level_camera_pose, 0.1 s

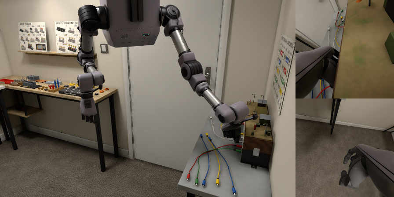R -321 509 1044, -23 87 43, 35 49 -80, 10, tips 15 29 108, 22 64 109, 5 44 74, -11 40 66, -27 38 60. L 443 615 943, 16 96 -21, 8 -23 -97, 0, tips 13 -41 107, 21 -54 111, 5 -45 63, -12 -43 56, -28 -40 51. Base. Camera 646, -1 35 94, 100 3 0
R420627511477587543535549420010t500500500i500500500m500500500r500500500l500500500 L611654486516596479508477403000t500500500i500500500m500500500r500500500l500500500 B500500500

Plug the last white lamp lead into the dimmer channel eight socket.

R420627510477587543535549420010 L613652484516596478507477403000t504494497i499512493r500500501
